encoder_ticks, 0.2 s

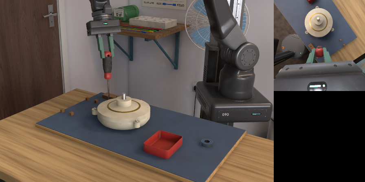R joints 74 38 58 18 86 83, 229 -546 207, 30 12 -95, 38 -93 0, 25. Torso joints 430. Camera 1434 -517 529, -93 6 -36, 6 100 1
2885,2485,2706,2258,3024,2988,25,430

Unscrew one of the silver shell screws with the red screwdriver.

2892,2493,2712,2282,3019,2976,40,429
